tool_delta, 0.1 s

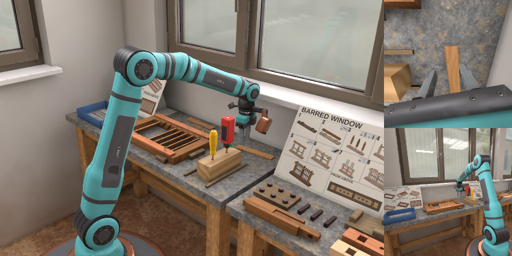R 231 732 1502, -1 100 1, 53 0 85, 51. Camera 797, 0 41 91, 100 1 0

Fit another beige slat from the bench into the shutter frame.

R469510509500499512500
